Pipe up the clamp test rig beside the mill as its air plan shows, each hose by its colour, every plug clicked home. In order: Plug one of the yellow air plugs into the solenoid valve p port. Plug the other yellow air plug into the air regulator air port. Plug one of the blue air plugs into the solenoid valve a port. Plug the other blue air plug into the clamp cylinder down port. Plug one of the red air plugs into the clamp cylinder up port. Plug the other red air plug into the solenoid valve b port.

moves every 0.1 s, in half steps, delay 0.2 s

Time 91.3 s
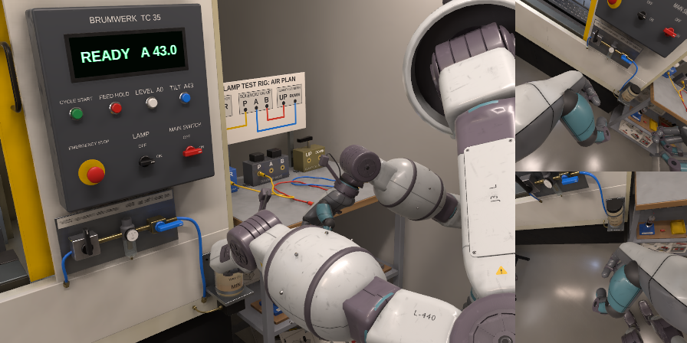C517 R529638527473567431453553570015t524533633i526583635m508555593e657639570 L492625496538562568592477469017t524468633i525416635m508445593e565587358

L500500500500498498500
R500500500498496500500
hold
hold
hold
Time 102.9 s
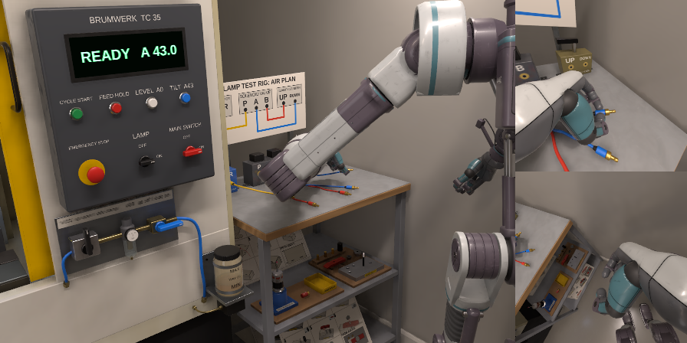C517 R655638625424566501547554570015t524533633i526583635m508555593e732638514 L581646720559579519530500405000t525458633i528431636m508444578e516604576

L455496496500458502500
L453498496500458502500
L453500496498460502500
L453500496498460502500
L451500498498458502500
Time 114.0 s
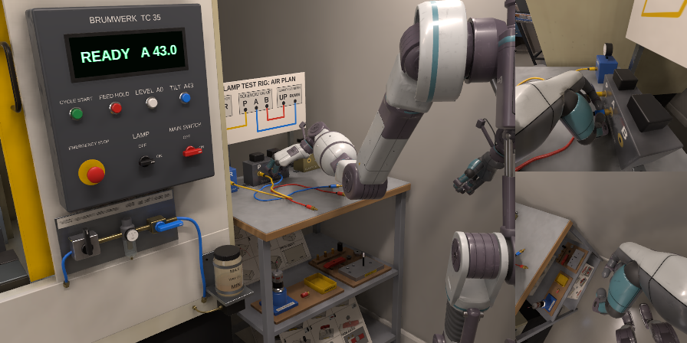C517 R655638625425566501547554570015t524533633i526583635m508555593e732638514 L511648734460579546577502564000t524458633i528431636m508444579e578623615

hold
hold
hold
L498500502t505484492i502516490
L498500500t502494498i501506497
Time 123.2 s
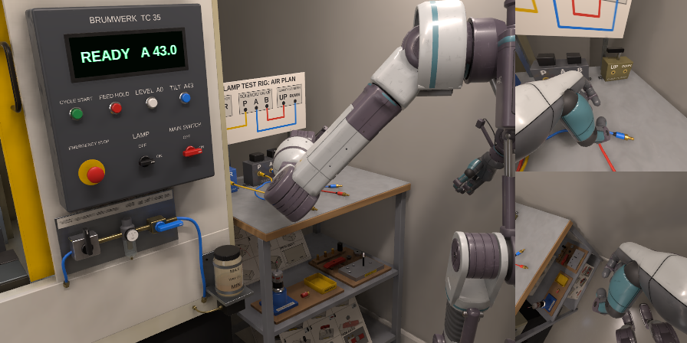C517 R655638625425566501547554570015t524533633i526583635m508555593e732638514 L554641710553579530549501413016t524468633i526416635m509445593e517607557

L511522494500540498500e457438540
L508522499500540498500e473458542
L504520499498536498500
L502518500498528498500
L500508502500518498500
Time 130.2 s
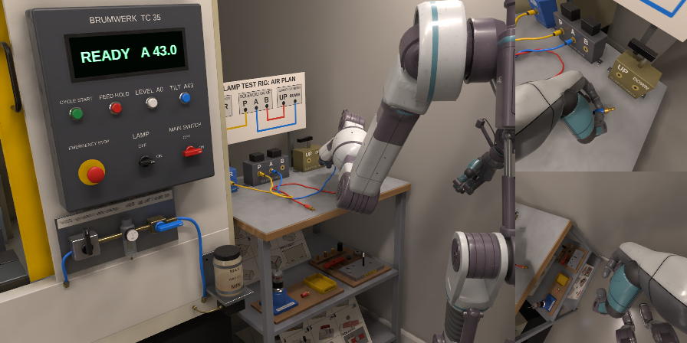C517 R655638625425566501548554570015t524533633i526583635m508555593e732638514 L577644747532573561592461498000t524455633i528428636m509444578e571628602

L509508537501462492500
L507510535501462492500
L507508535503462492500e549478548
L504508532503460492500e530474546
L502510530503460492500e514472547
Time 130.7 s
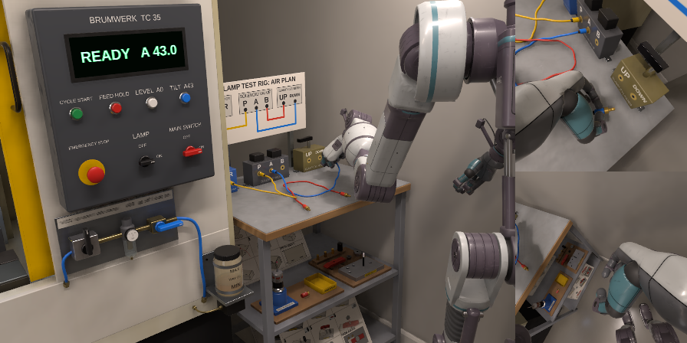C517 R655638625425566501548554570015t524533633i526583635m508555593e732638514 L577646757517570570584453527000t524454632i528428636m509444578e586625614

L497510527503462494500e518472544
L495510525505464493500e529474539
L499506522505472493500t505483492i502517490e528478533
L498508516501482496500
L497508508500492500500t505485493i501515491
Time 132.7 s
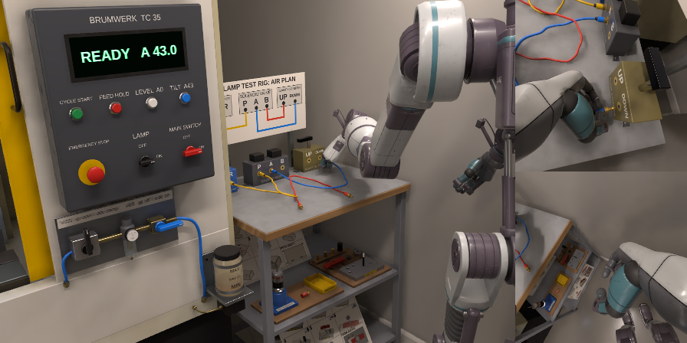C517 R655638625425566501548554570015t524533633i526583635m508555593e732638514 L572649772494566575564445553000t526455633i528428636m509444578e594612633

hold
hold
hold
L497502504
L495502507
L493498507
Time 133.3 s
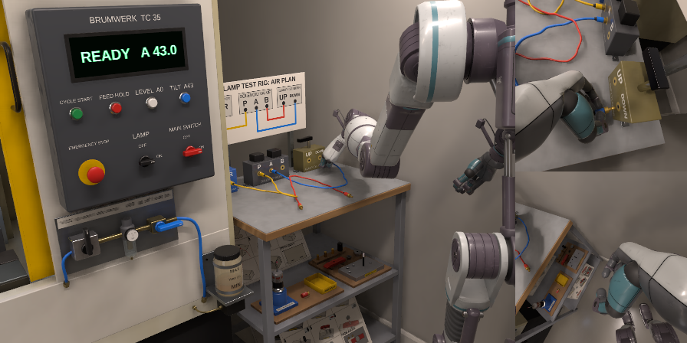C517 R655638625425566501547554570015t524533633i526583635m508555593e732638514 L572649772494566575564445553000t526455633i528428636m509444578e594612634

L493498507
L493496507
L493496505
L492494503
L492494499
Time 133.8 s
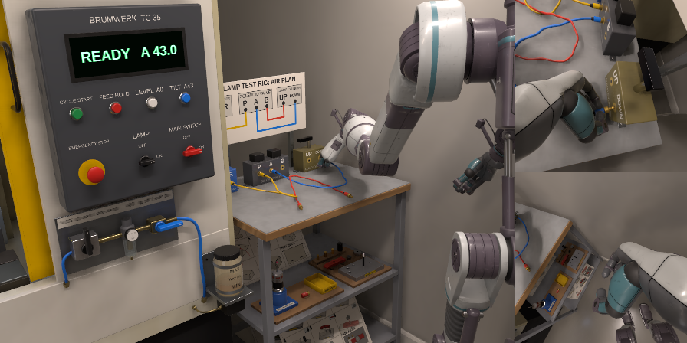C517 R655638625425566501547554570015t524533633i526583635m508555593e732638514 L570649774494566575564445553000t526455633i528428636m509444578e594611635

L490490499t502489495i501511494
L490490499t503487494i502513493
L489494506t503485492i503514491
L489500509t503483491i503516490
L491500509t504481490i504518489
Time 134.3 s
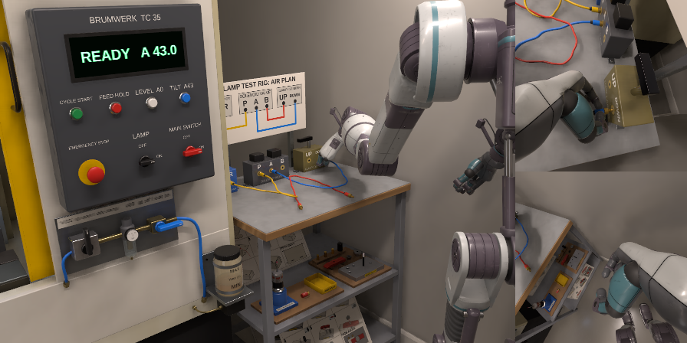C517 R655638625425566501547554570015t524533633i526583635m508555593e732638514 L569647774495566575564445553000t525455633i527428636m509444578e593611635

L493500507t504481489i504519488
hold
hold
hold
hold
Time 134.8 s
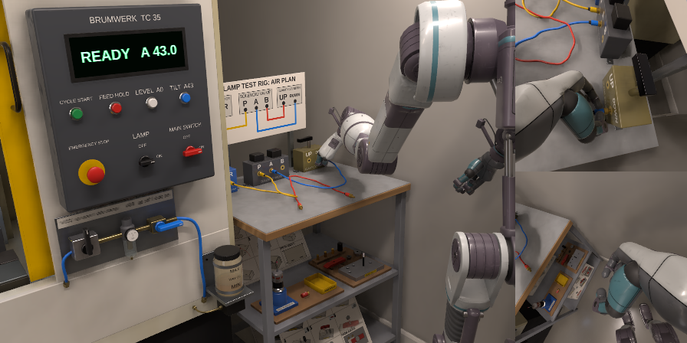C517 R655638625425566501547554570015t524533633i526583635m508555593e732638514 L568647775494566575564445553000t525455633i527428636m509444578e593610636

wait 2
L498500502t503487493i502513492
L500500500t500497499i500503499
Lt500501500i500499500
L500502498500498498500
L507502493495490493500t500501500i500499500
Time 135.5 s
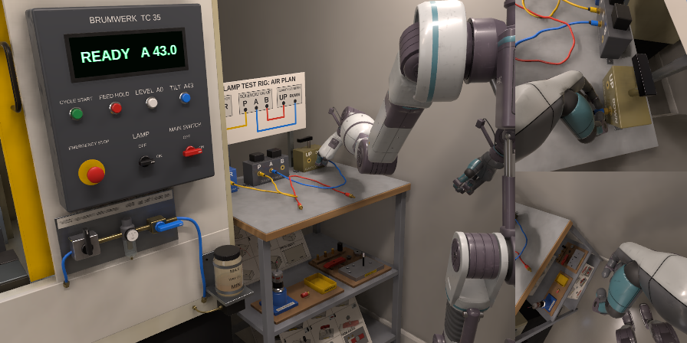C517 R655638625425566501547554570015t524533633i526583635m508555593e732638514 L568647775494566575564445553000t525455633i527428636m509444578e593610636

L514504486491482489500t500501500i500499500
L522502481486478486500t500504500i500496500
L521504479486478486500t500505500i500495500
L514500486491486491500i500497500m500500501
Lt500501500m500501506
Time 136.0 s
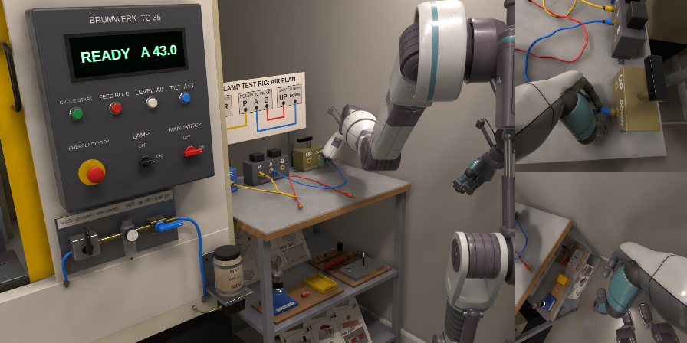C517 R655638625425566501547554570015t524533633i526583635m508555593e732638514 L570648771491571570552443564004t525459633i527424636m509444578e596608639

L498500500498498500500m500500507
Lt499499500i499501499m500500507
Lm500500507
Lm500501506
Lm500501505
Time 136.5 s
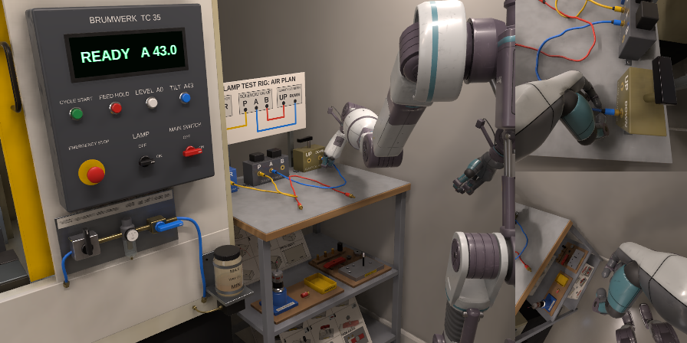C517 R655638625425566501547554570015t524533633i526583635m508555593e732638514 L571648770490573567547444568007t524461633i527423636m509444587e598606641

Lm500500503
Lt500499500i500502500m500500502
Lt500495500i500505500
L498500502
Lt500496500i501505500
L498500502t500497500i501505500
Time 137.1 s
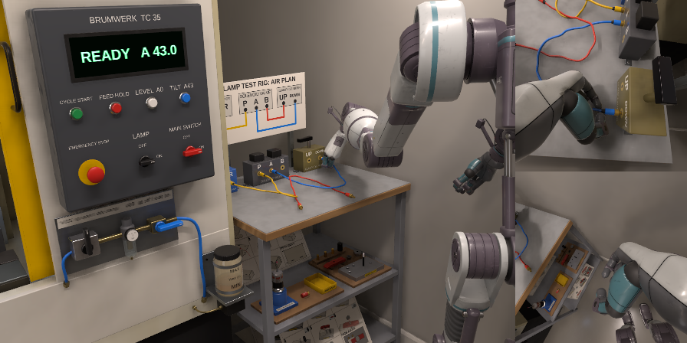C517 R655638625425566501547554570015t524533633i526583635m508555593e732638514 L571648770490574567547444568001t524458634i527426635m509446593e598606641

Lt500497500i501505500
L498500502t500497500i500506500
L495500509t501500499i500501499
L492502513t502492495i502508495m500500498
L486502518t503484492i503515491m500501496
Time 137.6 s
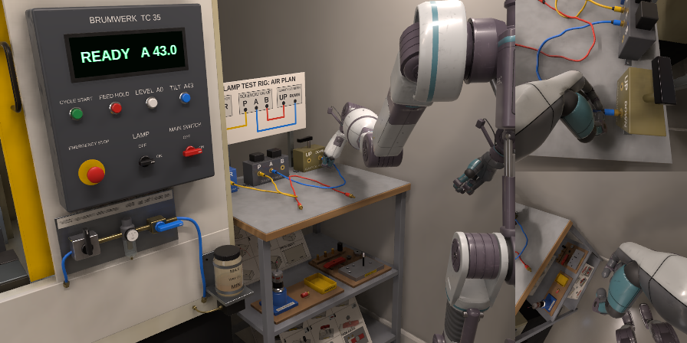C517 R655638625425566501547554570015t524533633i526583635m508555593e732638514 L571648770490574567547444568000t523455634i527430637m509446593e598605641

L482502520t504479489i504521488
L481500523m500500496
L483498522m500500496
Lt508483491m500500496
Lm500500496
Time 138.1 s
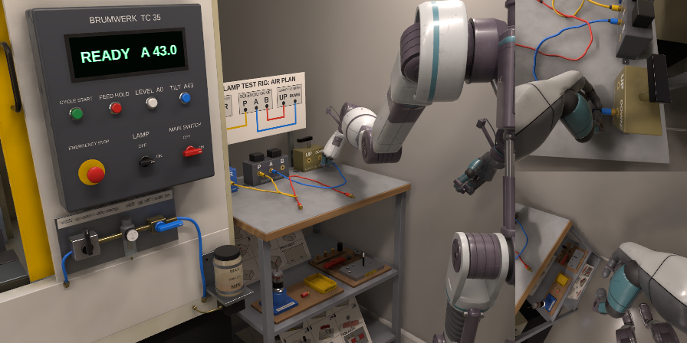C517 R655638624424566501547554570015t524533633i526583635m508555593e732638514 L570648772490574567547444569000t519450631i528431635m509446588e598603643

hold
Lm500500496
hold
Li504520488m500500497
Lm500499498
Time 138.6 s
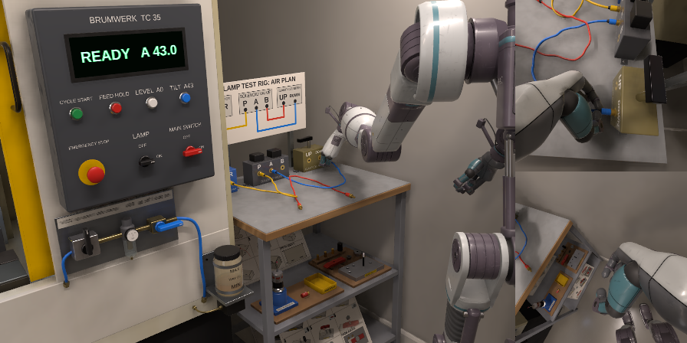C517 R655638625424566501547554570015t524533633i526583635m508555593e732638514 L569648773490574567547444568000t518450631i528431635m509446582e597602644

L491502511
L498502502
L503500494
L505500493
hold
L502500498t507486493i503516491m500499498
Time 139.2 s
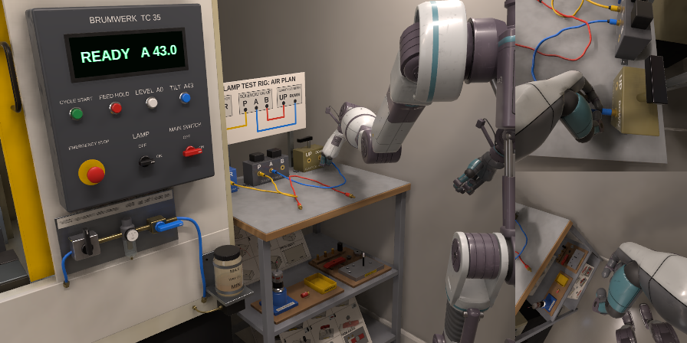C517 R655638625425566501547554570015t524533633i526583635m508555593e732638514 L569648773490573567547444568000t519451631i528432635m509445580e597603643

Lt506490495i502512493m500499497
Lt506492497i502510495
L500500500t506497498i501504496m500501503
L498500500t504508502i499493499m500501507
Lt503514503i498485500m500500511
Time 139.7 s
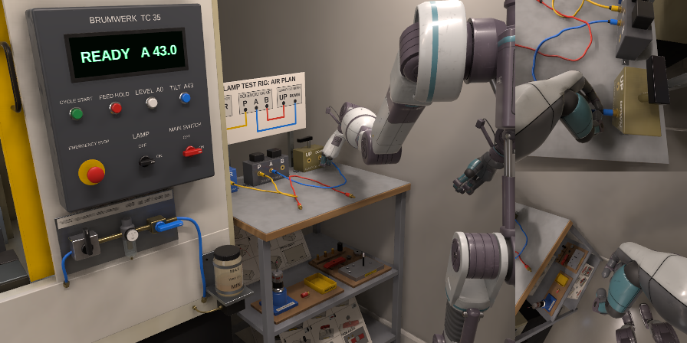C517 R655638625425566501547554570015t524533633i526583635m508555593e732638514 L570648772490574567547444568000t519451632i527433635m509444577e598603643

L500498500t503515503i498485500m500500507
L502488498500506500500t503512501m500500508
L505476493500512500500t502504499i500497500m499501508e486514488
L510462483500522500500t501500499
L517456474500530498500m500500502
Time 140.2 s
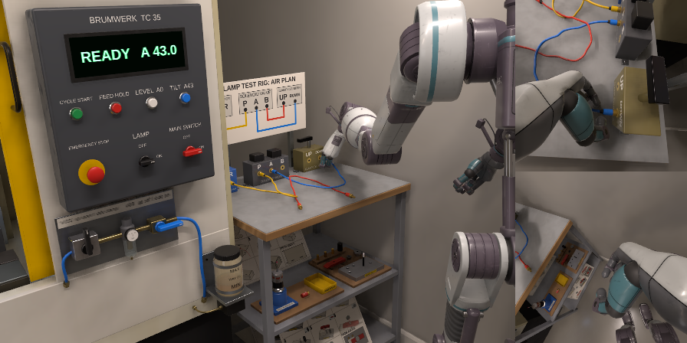C517 R655638625425566501547554570015t524533633i526583635m508555593e732638514 L570647772491574567548444568016t524467634i526417635m509445589e597604642

L517468474500530498500m500500499
L512482482500526500500
L507494493500516500500m500500499
hold
hold
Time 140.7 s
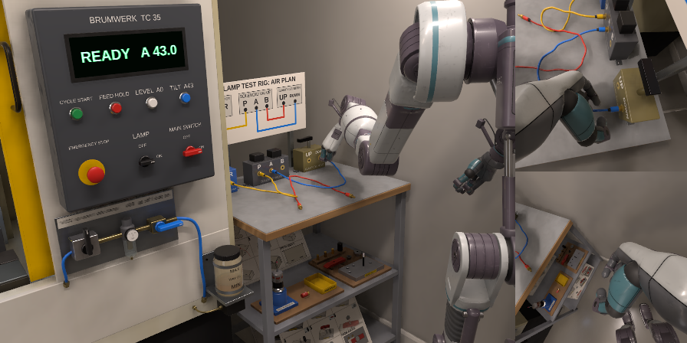C517 R655638625424566501547554570015t524533633i526583635m508555593e732638514 L574639767506574567562444555016t524467633i526417635m508446594e593611635

hold
hold
hold
L498498500500510500500t500501500i500499500
L498496498498520502500
L495494495499530504500
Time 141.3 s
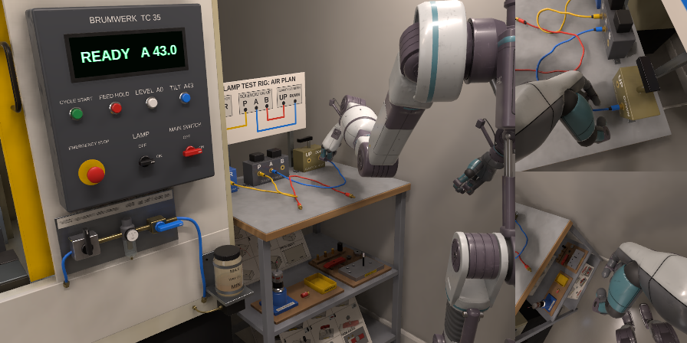C517 R655638625425566501547554570015t524533633i526583635m508555593e732638514 L574639766508574567563444554015t524467633i526417635m508446593e593612634

L497494492497536506500
L496496488497540506500
L496492486499540504500e452512474
L496494482499540504500
L493494481501540506500
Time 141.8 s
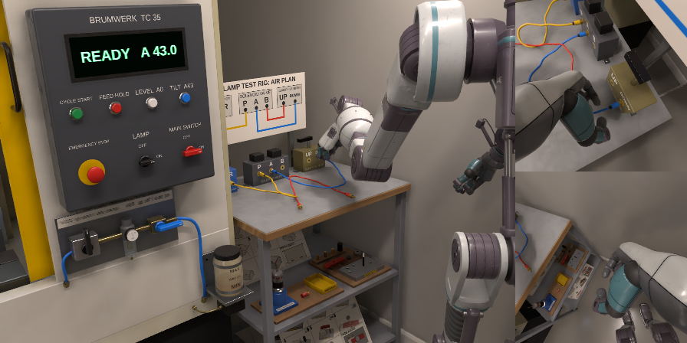C517 R655638625424566501547554570015t524533633i526583635m508555593e732638514 L574638765521576562578449536017t524468633i526416635m508446593e586614630

L495496478501542506500
L495494474501542506500
L494494472501540506500
L494496471501540504500
L494496469501540504500
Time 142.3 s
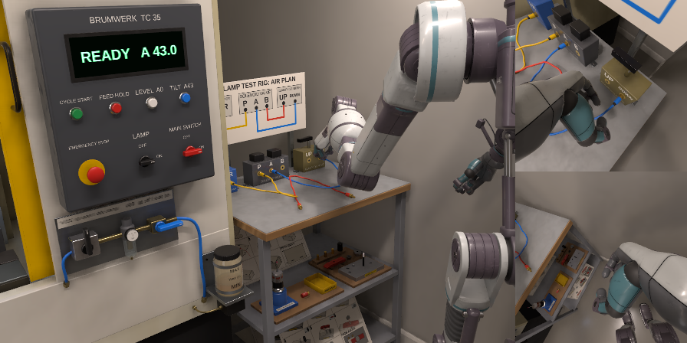C517 R655638625424566501547554570015t524533633i526583635m508555593e732638514 L574636759537578551589455506017t524468633i526416635m508446593e574617622

L496496466502540504500e445504461
L496496466505540505500
L495498464505540505500
L495498462502540504500
L493498461502540504500
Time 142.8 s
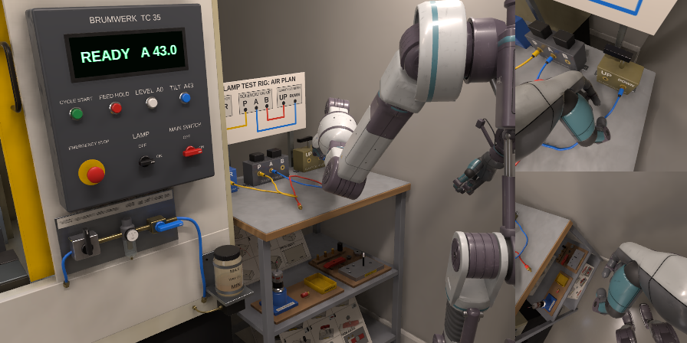C517 R655638625424566501547554570015t524533633i526583635m508555593e732638514 L574635750547580537588460473017t524468633i526416635m508446593e561619613

L493498461504542503500
L495500458506542501500
L495500458506540501500
L495500458504540501500
L495502458504540501500
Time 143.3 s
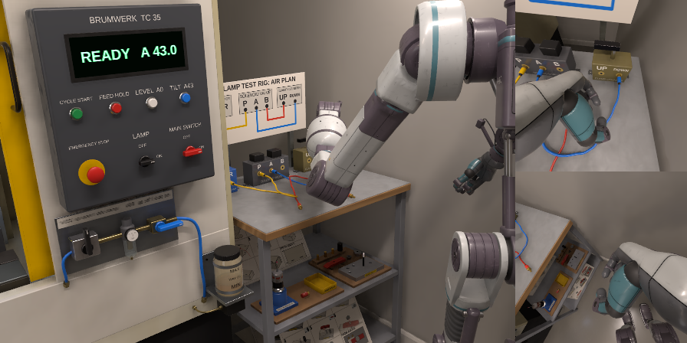C517 R655638625424566501547554570015t524533633i526583635m508555593e732638513 L573635739554582521574466442017t524468633i526416635m508446593e548619602

L495502458506540501500
L495502458506540501500
L497502458506540499500
L497502458506540499500e455482467
L497506458506540499500
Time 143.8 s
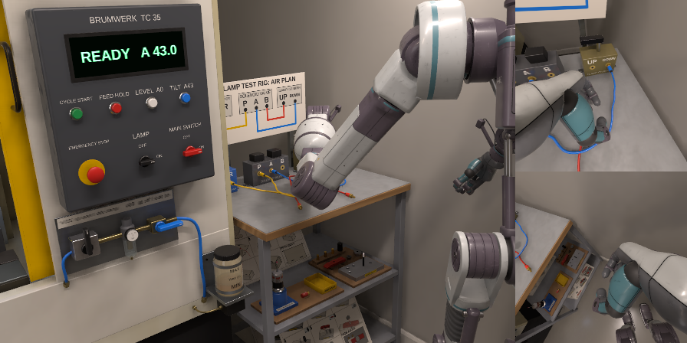C517 R655638625424566501547554570015t524533633i526583635m508555593e732638513 L573636727556583506550472418017t524468633i526416635m508446593e537616592

L495504458506540499500
L495504460508540497500
L497506460508540497500
L497508462506540497500
L497508464505540495500
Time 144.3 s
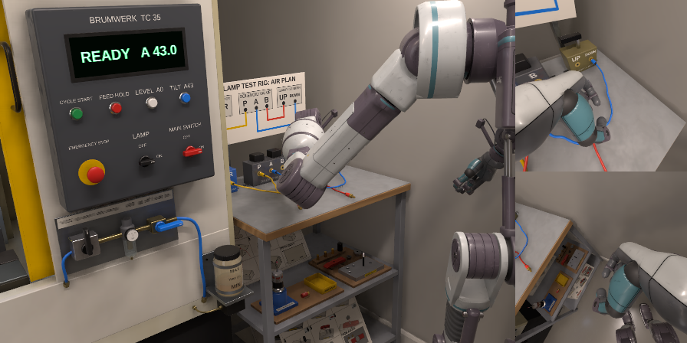C517 R655638625424566501547554570015t524533633i526583635m508555593e732638514 L572637716554584491518479404017t524468633i526416635m508446593e527612584

L498508466505540495500
L498510466505540495500
L498510468505540495500
L498510470503540496500
L498510472503540496500
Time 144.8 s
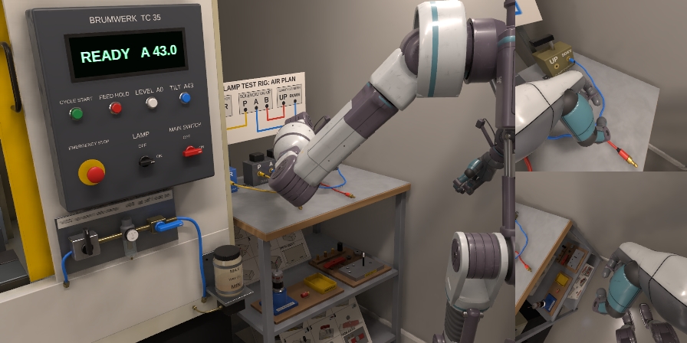C517 R655638625425566501547554570015t524533633i526583635m508555593e732638514 L572639706550584478482485403017t524468633i526416635m508446593e522608581

L499510474505540495500
L501514476503540494500
L501512478503540494500
L500514482503540494500
L502514486503542494500
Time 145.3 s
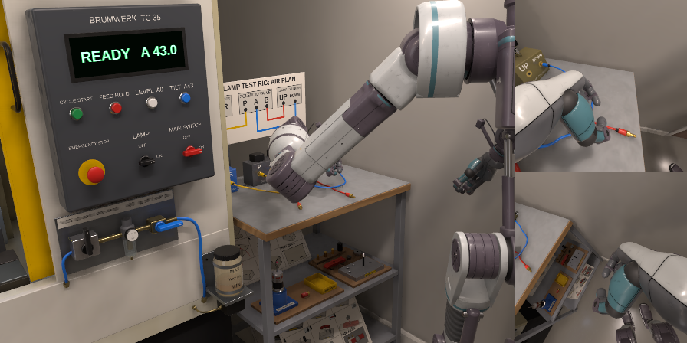C517 R655638625425566501547554570015t524533633i526583635m508555593e732638514 L571642698542584466449491415017t524468633i526416635m508446593e521606584

L502516488503542494500
L503516490501540494500
L501516492501538494500
L502512498501532494500
L502508500499524496500
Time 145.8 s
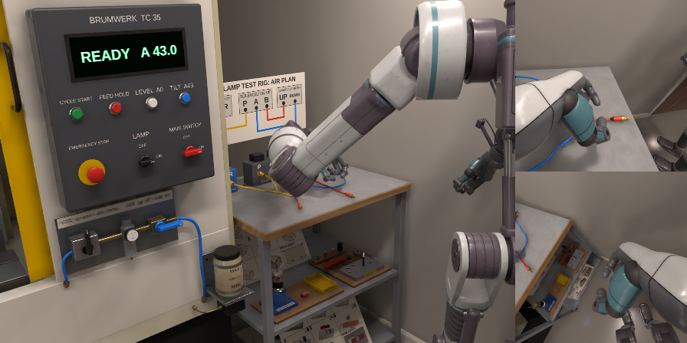C517 R655638625425566501548554570015t524533633i526583635m508555593e732638514 L571646693532583455421497438017t524468633i526416635m508446593e523605593

L502504500
L500500500500504500500
hold
hold
L510512485
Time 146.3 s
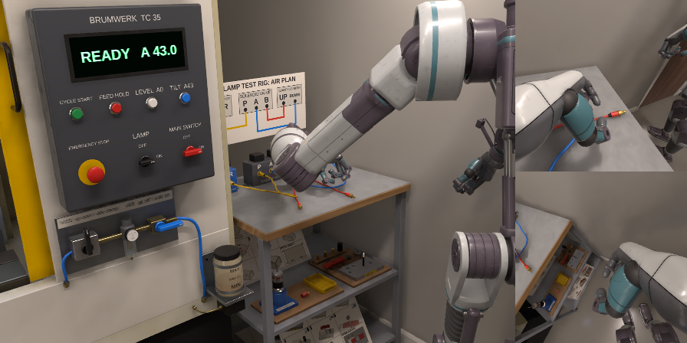C517 R655638625425566501547554570015t524533633i526583635m508555593e732638514 L571648693526583451412500453017t524468633i526416635m508446593e526604599

L522522469500498500500
L527530460
L525528462500498500500
L518530471
L514530482
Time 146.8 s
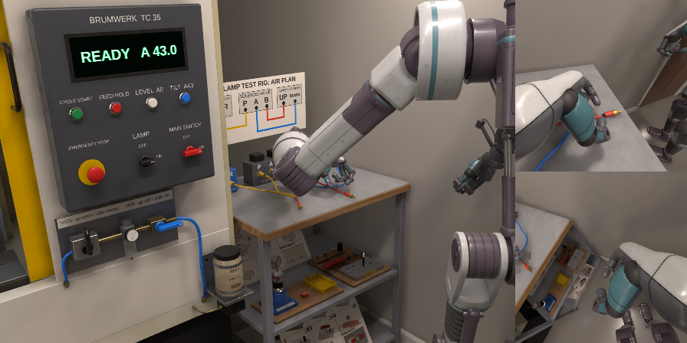C517 R655638625425566501547554570015t524533633i526583635m508555593e732638514 L575651688527583451412500453017t524468633i526416635m508446593e526606594

L507524493
L501520496
hold
hold
L500500500
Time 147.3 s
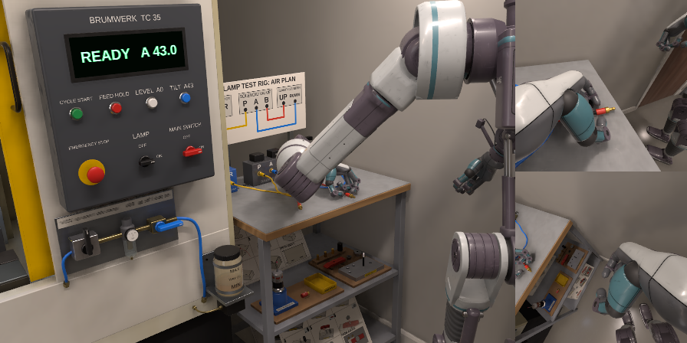C517 R655638625425566501547554570015t524533633i526583635m508555593e732638514 L578658683527583451412500452017t524468633i526416635m508446593e527609590

hold
hold
hold
hold
hold
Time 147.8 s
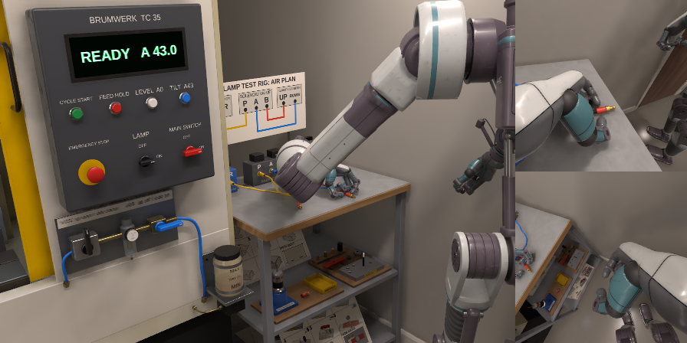C517 R655638625425566501547554570015t524533633i526583635m508555593e732638514 L578658683527583451412500452017t524468633i526416635m508446593e527609590

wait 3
L500504500t500497500i500503500
L500506500t500495500i500505500
hold
Li500505500
Li500505500
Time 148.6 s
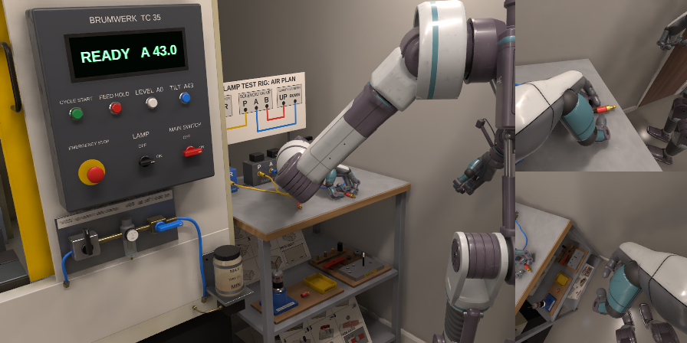C517 R655638625425566501547554570015t524533633i526583635m508555593e732638514 L578659683527583451412500452013t525466633i526418635m508446593e527609590

Lt499499500
Lt499498500i500505500
Lt499497500i500505500
Lt499496500i500499500
Lt500496500i500498500
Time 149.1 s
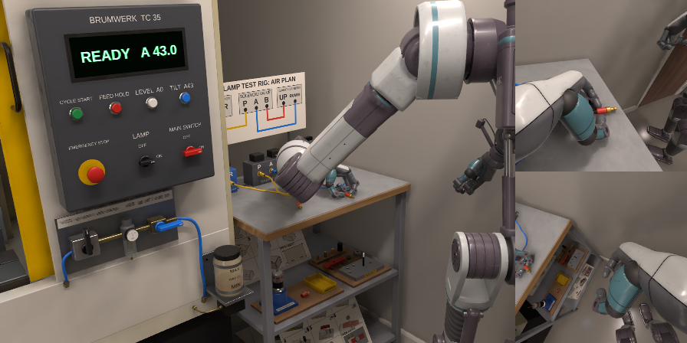C517 R655638625425566501547554570015t524533633i526583635m508555593e732638514 L578659683527583451412500452006t525462633i527425635m508446593e527609590

Lt500496500
Lt499496500
Lt499496500
Lt499498499i500503499
L500500502t501491495i502511495m500500497
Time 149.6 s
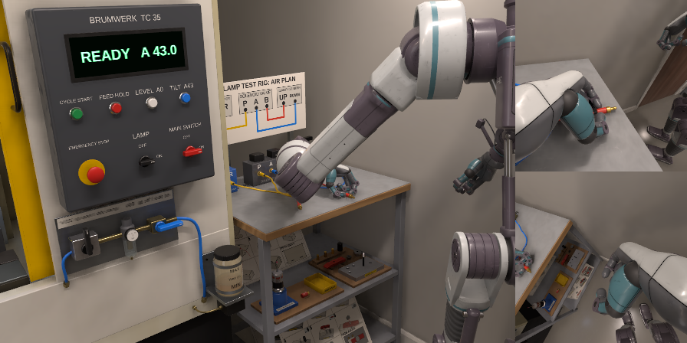C517 R655638625425566501547554570015t524533633i526583635m508555593e732638514 L578659683527583451412500452001t525457633i527425635m508446593e527609590

L501488504500498500500t501484491i503517491m500501496
L499474506500496500500t502483491i503517491m500500496
L497470510500484500500t501487494i502513494m500500496
L496474513498470502500t501491496i502509496m500500496
L495480511498460502500t501492496m500500496
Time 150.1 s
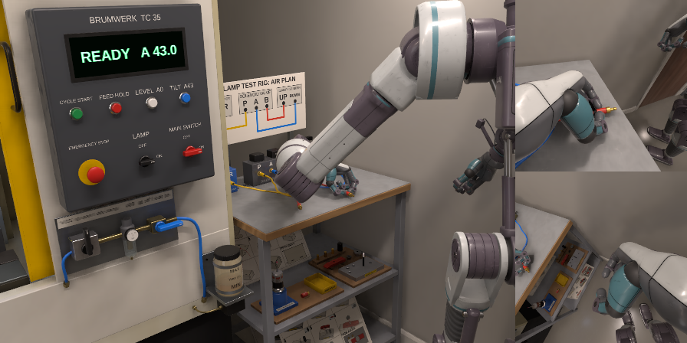C517 R655638625425566501547554570015t524533633i526583635m508555593e732638514 L578656684527583451413500451000t525455632i527428635m508446589e526609590

L494480513498458502500t501489494i502510494m500500496
L496484515498460502500t502487493i502512493m500500496
L496486519498460502500t502486492i503514492m500500496e501512462
L497488521498460502500t502484491i503516491m500500497
L495488521498460502500t502482490i503518489m500499498
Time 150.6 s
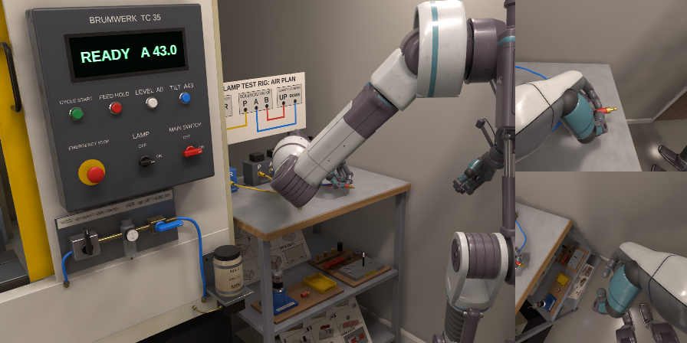C517 R655638625424566501547554570015t524533633i526583635m508555593e732638514 L577651688540583460432497426000t524455633i527428635m508446583e523609581

L493486523498460502500m500498498
L493490523498460500500t503481490i504519489
L495490525498460500500
L495492525498460502500
L494490529498460502500
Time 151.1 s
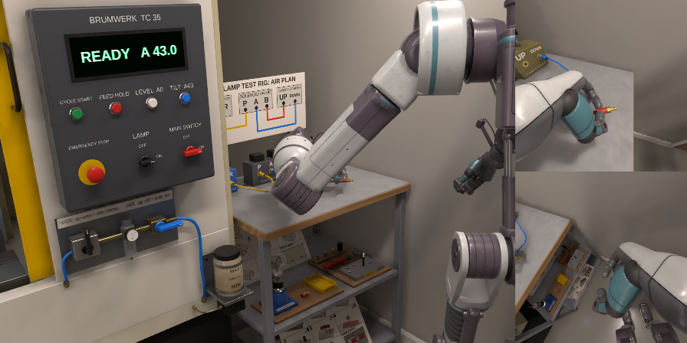C517 R655638625424566501547554570015t524533633i526583635m508555593e732638514 L576647694551582474462494407000t525455633i527428635m508444579e524612573

L494492529498460500500
L494494529498458500500
L496494531498460500500
L496494531496460502500e534526498
L496494533496460502500
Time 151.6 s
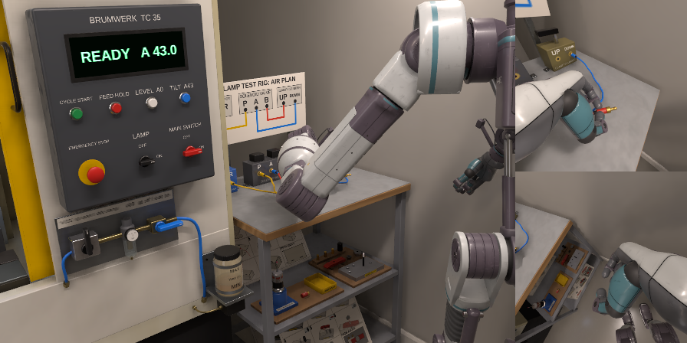C517 R655638625425566501547554570015t524533633i526583635m508555593e732638514 L575645702557581492498491400000t525455633i527428635m508444578e527615568

L494496533498460500500
L494498535498460500500
L494498535498460500500
L494498535498460500500
L494500535496460501500
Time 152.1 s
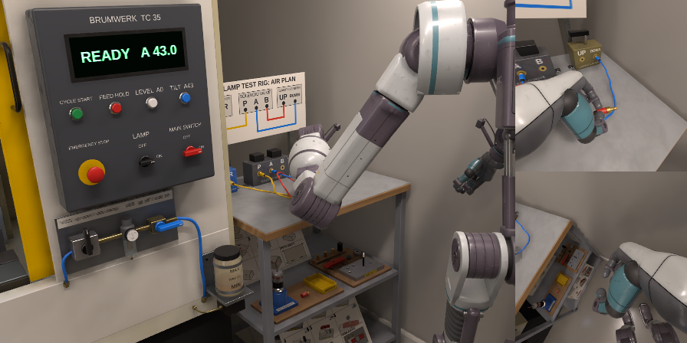C517 R655638625425566501547554570015t524533633i526583635m508555593e732638514 L573643711558581510532488406000t525455633i527428635m508444578e536622569

L497498537496460501500
L497500537498458500500
L496500535498458500500
L496502535498460500500
L497500537498460500500
